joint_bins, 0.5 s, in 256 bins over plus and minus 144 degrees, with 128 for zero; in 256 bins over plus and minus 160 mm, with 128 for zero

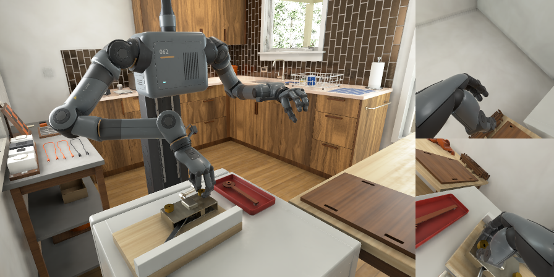R joints 8 50 -45 124 10 -63 53, 482 -152 83, 1 1 -100, 98 17 1, 17, tips 17 30 123, 25 63 125, 6 64 125, -14 43 56. L joints -26 42 -3 135 37 -12 0, 508 249 254, 70 -30 -65, -60 26 -76, 48, tips 17 -15 124, 26 -79 125, 6 -79 125, -13 -40 66. Torso joints 781. Camera 1046 -506 482, -78 53 -33, 57 82 -4

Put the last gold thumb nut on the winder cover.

131 104 129 115 108 94 161 6 128 128 128 128 128 128 128 129 128 128 128 128 128 128 128 128 128 128 128 127 128 128 128 128 128 128 128 128 128 128 128 128 129
